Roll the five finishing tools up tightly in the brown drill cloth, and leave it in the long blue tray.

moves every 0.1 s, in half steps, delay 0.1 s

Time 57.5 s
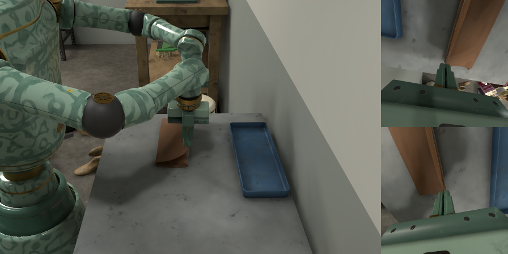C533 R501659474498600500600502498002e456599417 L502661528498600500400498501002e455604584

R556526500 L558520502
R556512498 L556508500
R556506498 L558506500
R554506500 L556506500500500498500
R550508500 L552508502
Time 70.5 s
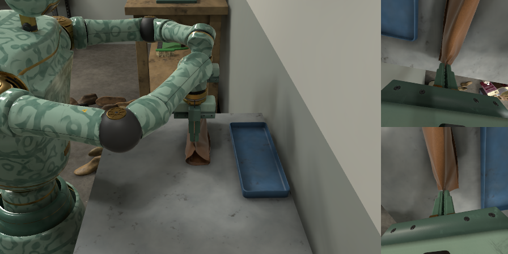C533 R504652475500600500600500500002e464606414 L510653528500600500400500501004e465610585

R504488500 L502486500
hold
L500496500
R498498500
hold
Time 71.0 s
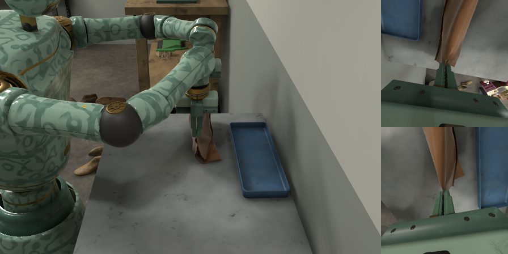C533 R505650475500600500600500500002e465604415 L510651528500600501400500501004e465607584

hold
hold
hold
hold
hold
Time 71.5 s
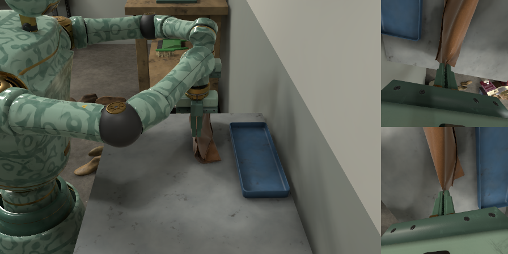C533 R505650475500600500600500500002e465604415 L510651528500600501400500501004e465607584

hold
R518506499 L508510500
R538512499 L520522499
R544518499 L526530499
R542520501 L524528501
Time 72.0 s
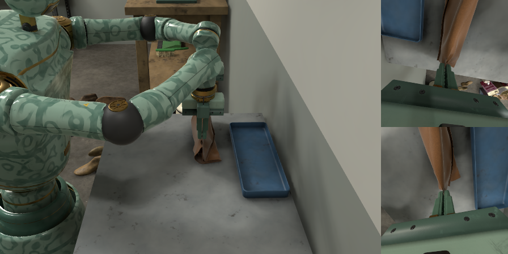C533 R510652475500600500600500500002e465604418 L513654528499600501400499501004e466608582

R538522501 L520524501
R534526499 L520524501
R526528499 L518524501
R520528501 L518522499
R516528500 L516522500
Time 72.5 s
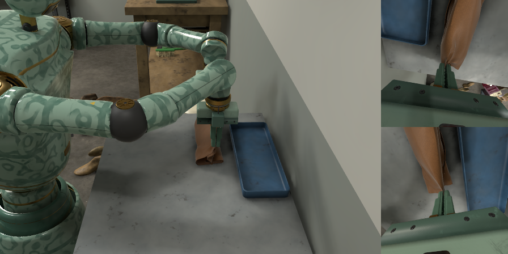C533 R520659474500600500600500500002e467607425 L519661528500600501400500501004e467611578

R512528500 L514520500
R508518500 L508512500
hold
hold
L498498500
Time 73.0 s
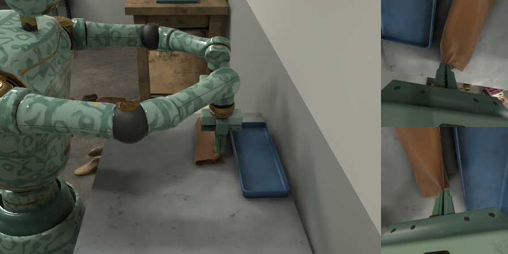C533 R522663475500600500600500500002e467610428 L522665528500600501400500501004e467613576

hold
hold
R484492502
R464486503
R452486505
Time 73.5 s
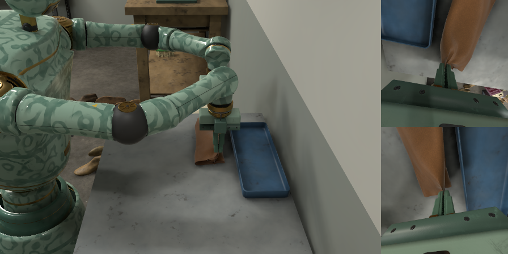C533 R520663475501600500600499500002e467610426 L522665528500600500400500501004e467613576

R450494506
R452504509
R458510509
R468510505
R482506503
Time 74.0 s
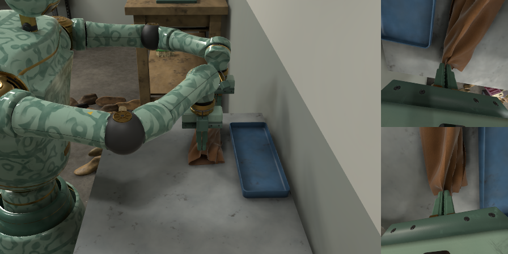C533 R508663477501600500600499500002e465611419 L522665528500600501400500501004e467613576

R492502502
hold
R498498500
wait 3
R500498500500500500514
hold
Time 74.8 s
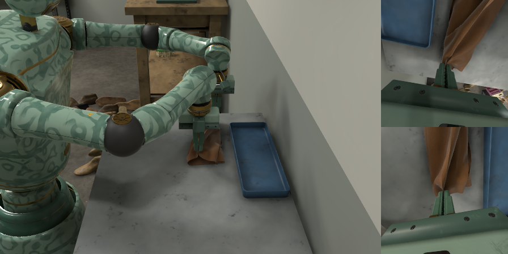C533 R507664477500600500600500500002e465612418 L522665528500600501400500501004e467613576

hold
hold
R500494498
R502476498500504500500
R512466494500510500505
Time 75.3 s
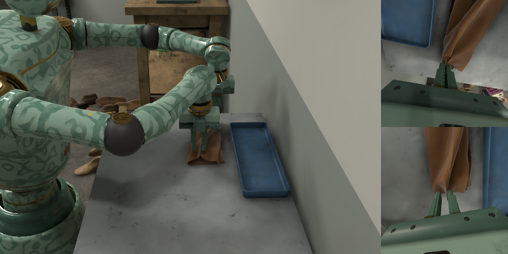C533 R507663477500600500600500500016e465611418 L522665528500600501400500501004e467613576

R530482489500518500500
R544504485500526500504
R549514483500530500500
R542514485498528498500
R526508491498518498500
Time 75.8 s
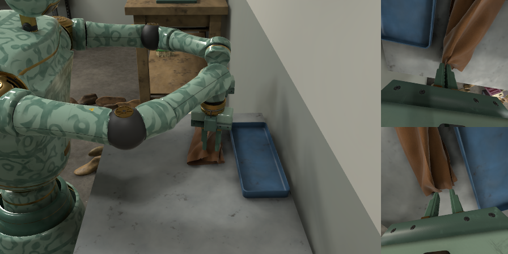C533 R517661473499600500598501479025e466610421 L522665528500600501400500501004e467613576

R512504496
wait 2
R498498500
hold
R500504498502502500500
R502524496
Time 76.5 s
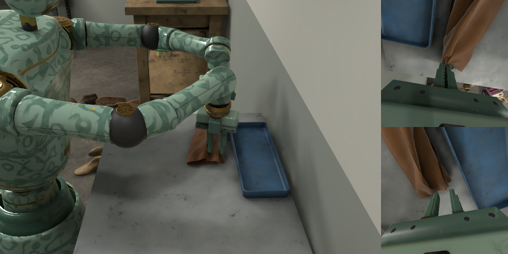C533 R520662472500600499596500474025e466610424 L522665528500600501400500501004e467613576

R504540494502500500500
R502542496
R500534498
R498522500
R498514500
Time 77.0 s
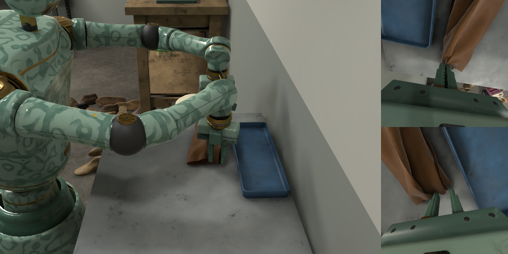C533 R520671471500600501596500473025e466615424 L522665528500600501400500501004e467613576

hold
hold
R498498500500500500488
hold
hold
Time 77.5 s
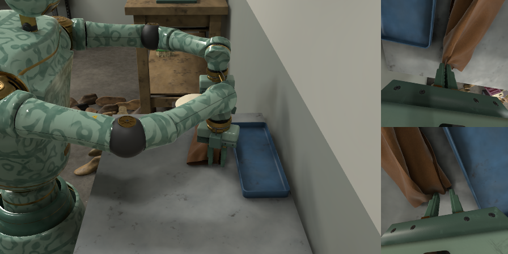C533 R520673471500600501596500473023e466617424 L522665528500600501400500501004e467613576

R500498500
hold
hold
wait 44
R498498500500500500494
R498498500500500500494
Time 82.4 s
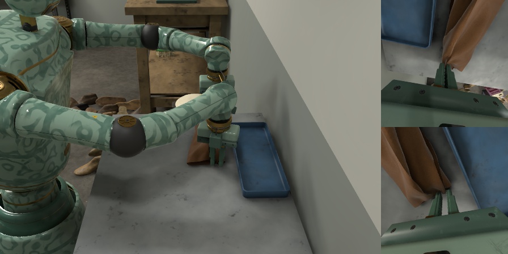C533 R520673471500600501596500473012e466617424 L522665528500600501400500501004e467613576

R498498500500500500495
hold
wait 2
R500496500
R506478502
R514460502
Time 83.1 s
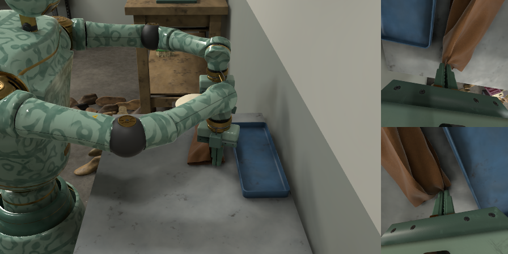C533 R521672471500600501596501473002e466616424 L522665528500600501400500501004e467613576

R520456503
R524462503
R518474503
R510486500
hold
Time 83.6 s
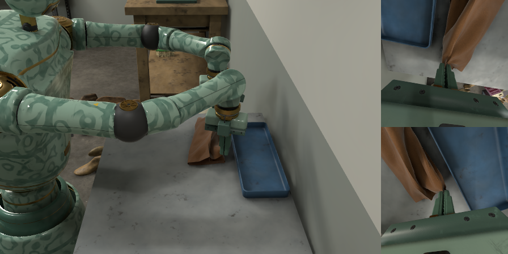C533 R526663472500600501596501473002e467610429 L522665528500600501400500501004e467613576

R500498500
hold
hold
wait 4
R516494500500486500500
R536492499500472500500
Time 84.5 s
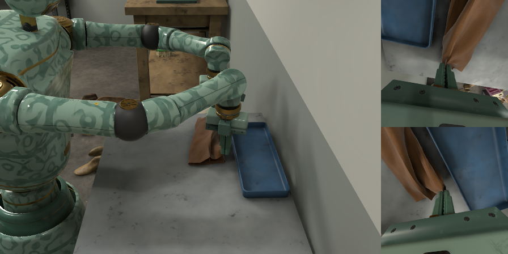C533 R526663472500600501596500473002e467610430 L522665528500600501400500501004e467613576

R544490501498468498500
R542492501498472498500
R532496499498482498500
Re485496584
hold
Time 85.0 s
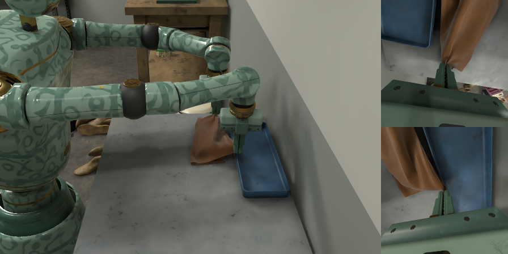C533 R536662472499600501600501496002e466607451 L522665528500600501400500501004e467613576

hold
R500498500
hold
hold
hold
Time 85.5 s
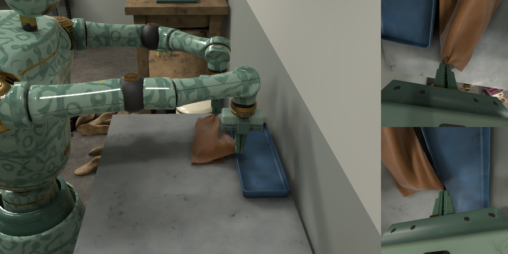C533 R536661472500600500600500497002e466606456 L522665528500600501400500501004e467613576

R500500500500498498500
R506502500500498492500e514506442
R512502498500498486500e515508414
R516502494503498482500e510510426
R516502498503498482500
R518502501501498480500
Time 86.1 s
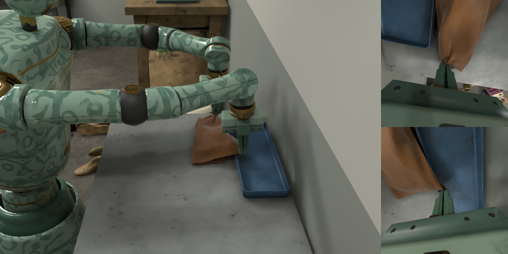C533 R539662472510599500599490498002e467608443 L522665528500600501400500501004e467613576

R518502501501498478500
R518504499501498478500
R518504497501498480500
R514502498500500486500
hold
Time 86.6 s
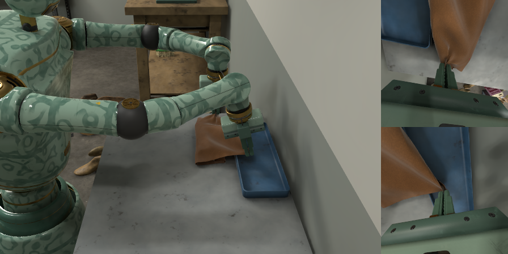C533 R544664471528596501596472500002e467611433 L522665528500600501400500501004e467613576

hold
R498498500500500498514
hold
hold
R488488500498500504500
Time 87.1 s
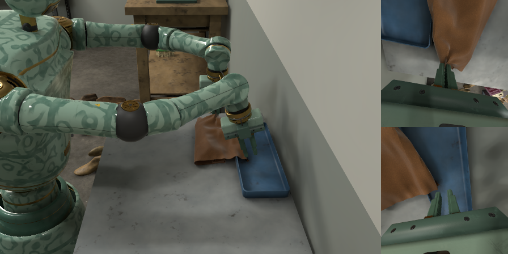C533 R545664471530595501595470499016e467612432 L522665528500600501400500501004e467613576

R468472499500500508506
R448470504500500514500
R429486516499500526505
R425498526499500534500
R427502526501500534500
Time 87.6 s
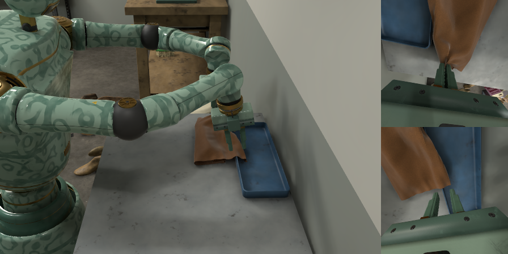C533 R533659474516599500599484499027e467608428 L522665528500600501400500501004e467613576

R443502518501500526500
R466502509500498516500
R484500506500500508500
hold
hold
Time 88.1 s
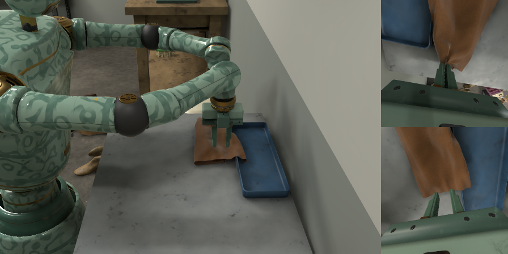C533 R523660477500600500600500500027e467607430 L522665528500600501400500501004e467613576

R498502500
R496516498
R492530496500500500503
R490534496
R490532496
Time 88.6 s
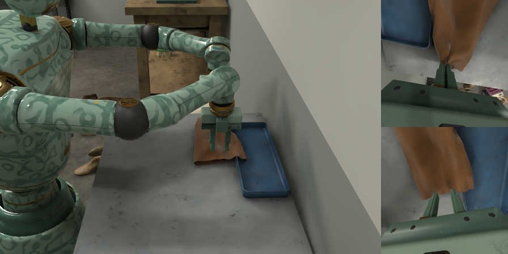C533 R522664477500600500600500499030e467609429 L522665528500600501400500501004e467613576

R494520498
R496510500
hold
hold
hold
R498502500
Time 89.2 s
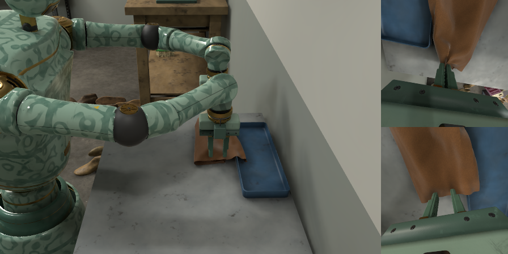C533 R521668476500600500600500499030e467612428 L522665528500600501400500501004e467613576

R498506500
R498510500
R500510500500500500497
R500510500
R498510500
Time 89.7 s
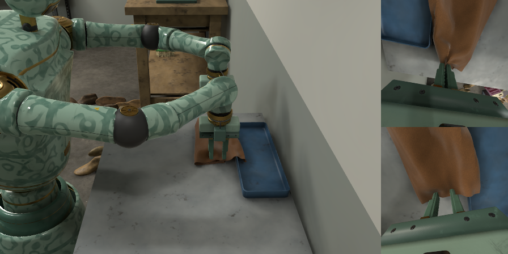C533 R521671476500600500600500499027e467613428 L522665528500600501400500501004e467613576

R498510500
R498508500
R498506500
R498504500500500500503
hold
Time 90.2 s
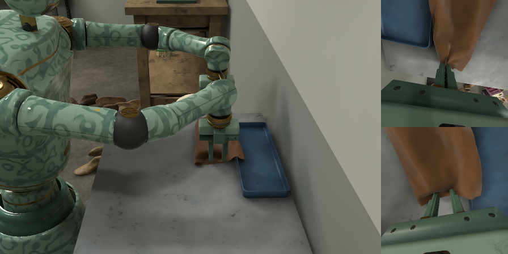C533 R521673476500600500600500500027e467615428 L522665528500600501400500501004e467613576

R500496500
hold
hold
hold
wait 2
R498500500500500500497
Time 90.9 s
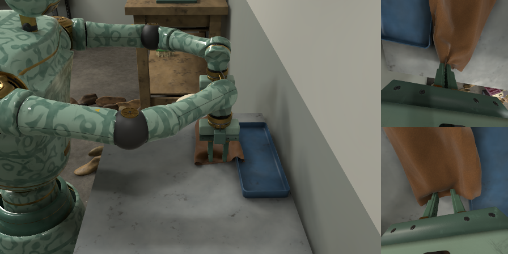C533 R521673476500600500600500499030e467615428 L522665528500600501400500501004e467613576

R498502500
R498504500
R498506500
R500506500500500500493
R504506498
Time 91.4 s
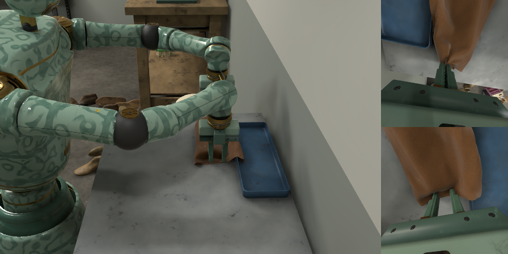C533 R521673476500600500600500500027e467615428 L522665528500600501400500501004e467613576

R508506498498500500492
R510504498
R510506500500500498495
R510506498
R510504498
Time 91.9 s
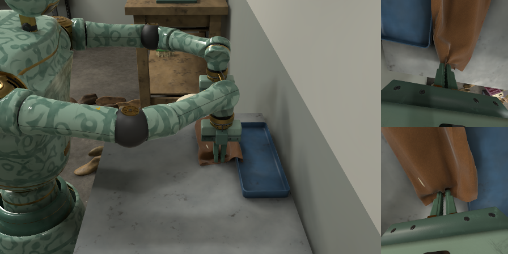C533 R523673476500600500600500500008e467615431 L522665528500600501400500501004e467613576

R510504498
R508504500
hold
R502504498
hold
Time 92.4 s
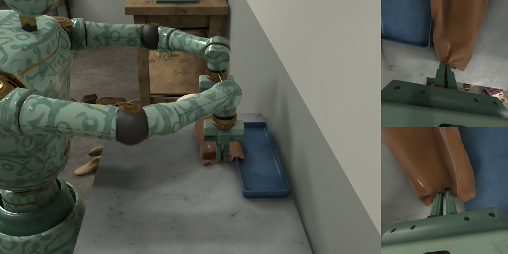C533 R524673476500600500600500500008e467615432 L522665528500600501400500501004e467613576

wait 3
R500494498498500500500
R498480498
R496470498
R492464496
R492464498
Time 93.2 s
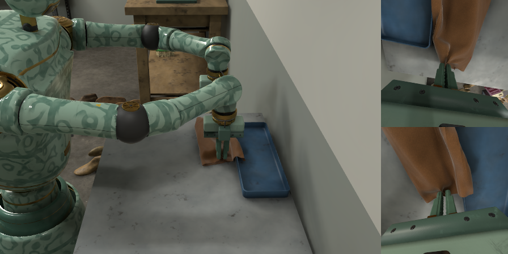C533 R524669476500600500600500499007e467612431 L522665528500600501400500501004e467613576

R492466498
R494478498
R498488498
hold
hold
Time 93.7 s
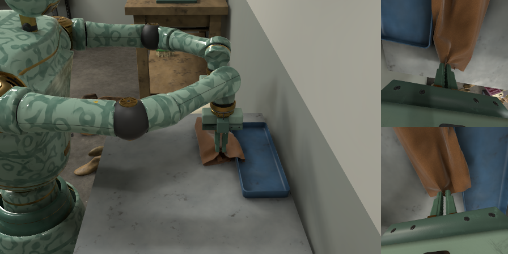C533 R523663475500600500600500500007e467609429 L522665528500600501400500501004e467613576

hold
R504510500
R510520500
R514524500
R516522500500500500512
hold
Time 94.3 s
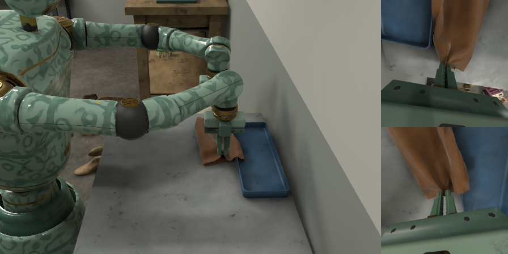C533 R525667475500600500600500500007e467610432 L522665528500600501400500501004e467613576

R502504500
hold
R498494500
R496474502
R494456504500500500514
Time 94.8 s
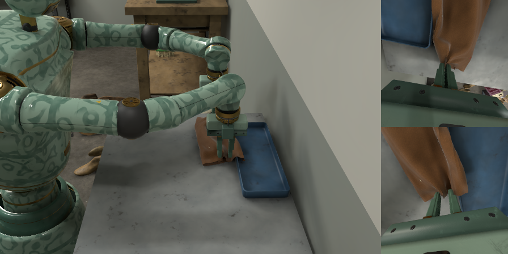C533 R526668476500600500600500499019e467611434 L522665528500600501400500501004e467613576

R490454514
R485464528500500500537
R481478545
R478488557500500500529
R476494557
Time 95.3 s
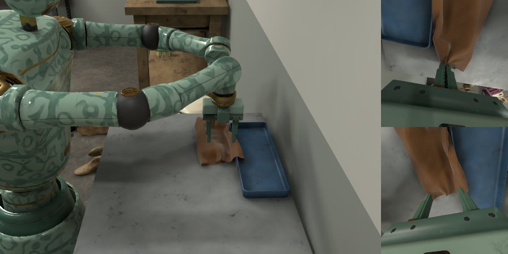C533 R523659483500600500600500499076e468606436 L522665528500600501400500501004e467613576

R478496553
R485498536
R491498518
hold
hold
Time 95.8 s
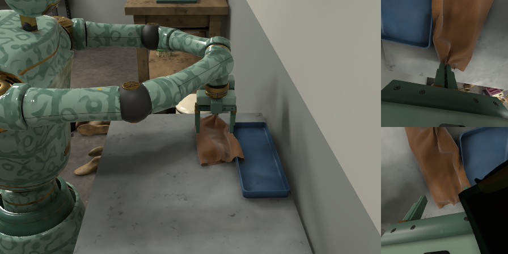C533 R519658493500600499600500499090e468605442 L522665528500600501400500501004e467613576

hold
R494514500500500500504
R490528500500500500507
R490534500
R492530500
R494520502
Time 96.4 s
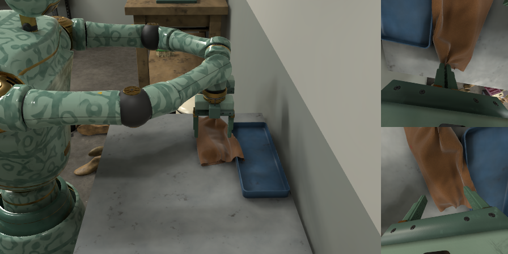C533 R518663493500600499600500499090e468608441 L522665528500600501400500501004e467613576

R496508500
R498502500
hold
hold
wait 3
R498504500
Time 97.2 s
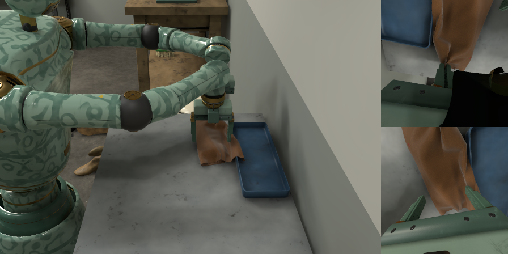C533 R517666493500600499600500499097e468610441 L522665528500600501400500501004e467613576

R498508500
R498510500
R498510500
R498510502
R498510502
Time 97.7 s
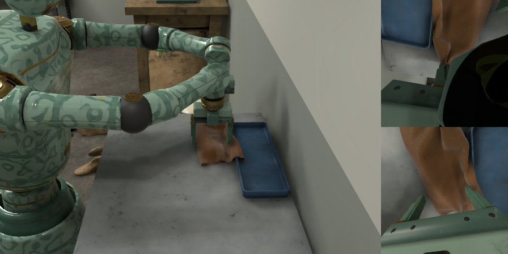C533 R517669493500600499600500499097e467612441 L522665528500600501400500501004e467613576

R498510500
R498510500
R498510500502500498500
R498510500
R498510500
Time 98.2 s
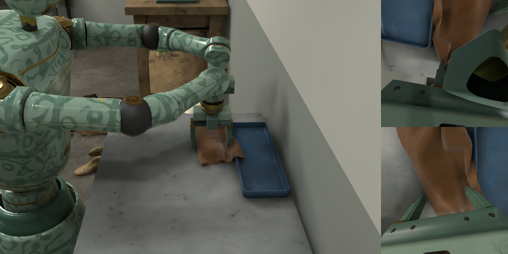C533 R517672493500600500600500499097e467614441 L522665528500600501400500501004e467613576

R498508500
R498506500
R498502500
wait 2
R498498500500500500493
hold
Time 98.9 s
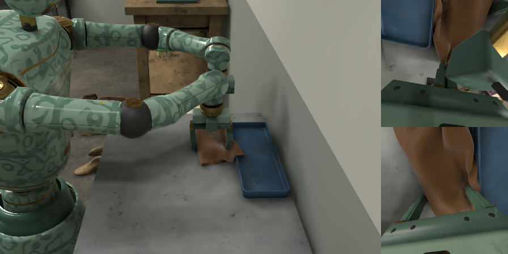C533 R517674493500600500600500499097e467615440 L522665528500600501400500501004e467613576

R496500500
R496500500500500500493
hold
R498498500500500500493
hold
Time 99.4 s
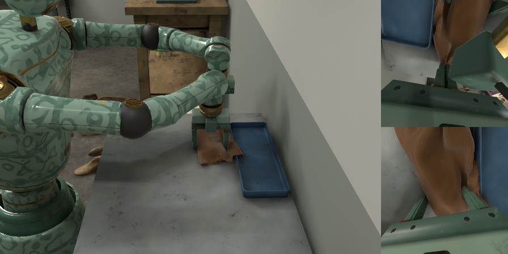C533 R516674493500600500600500499083e467615440 L522665528500600501400500501004e467613576

R498498500500500500493
hold
R498498500500500500493
hold
R500498500500500500493
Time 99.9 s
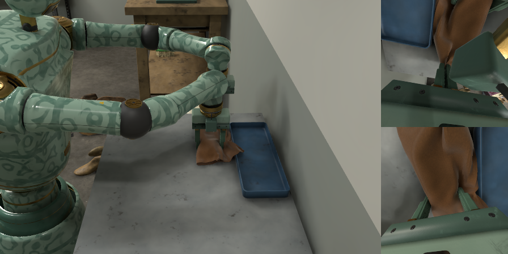C533 R516674493500600500600500499062e467615440 L522665528500600501400500501004e467613576

hold
R498498500500500500493
hold
R498498500500500500493
R500498500500500500504
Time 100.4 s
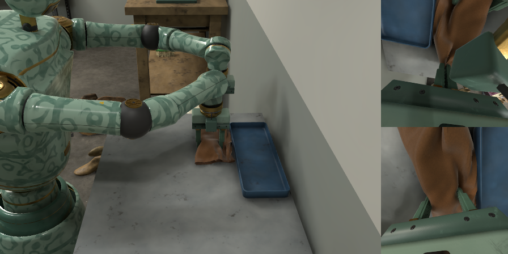C533 R516674493500600500600500499058e467615440 L522665528500600501400500501004e467613576

hold
hold
hold
hold
hold
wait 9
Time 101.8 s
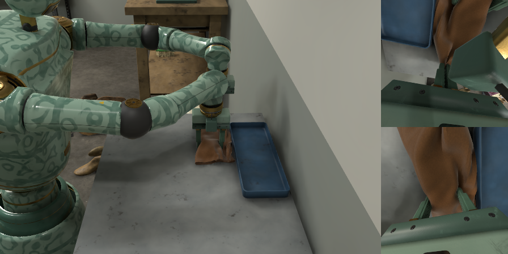C533 R516674493500600500600500500058e467615440 L522665528500600501400500501004e467613576

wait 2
R498490500 L496484500
R496480500 L494470500
R496474500 L494462500
R496476500500500500493 L494462500
R496478500 L494462500
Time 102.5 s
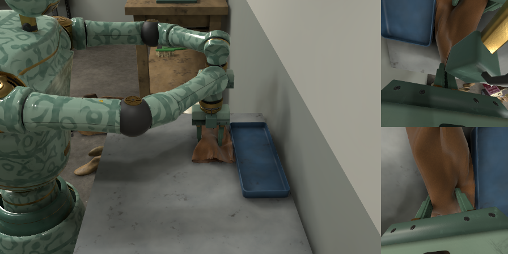C533 R516670493501600500600499499052e467613439 L521659528500600501400500501004e467611576

R496480502500500500493 L494464500
R498486502 L496478500
R498494500500500502493 L496490500
L498498500
R500500500500500500493
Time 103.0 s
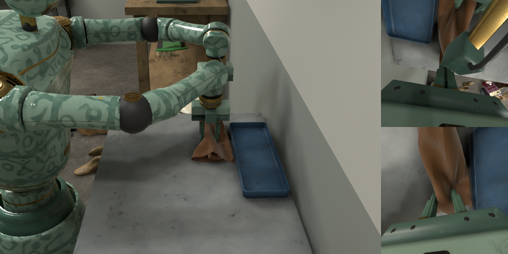C533 R516667493500600500600500499033e468611439 L520654528500600501400500501004e467607577

hold
R498500500500500500493
hold
R498498498500500500493
hold
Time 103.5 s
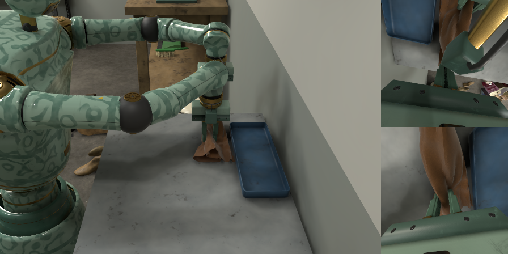C533 R516667493500600500600500500018e468611439 L520654528500600501400500501004e467607577

hold
hold
R498498500500500500493
hold
R500492500
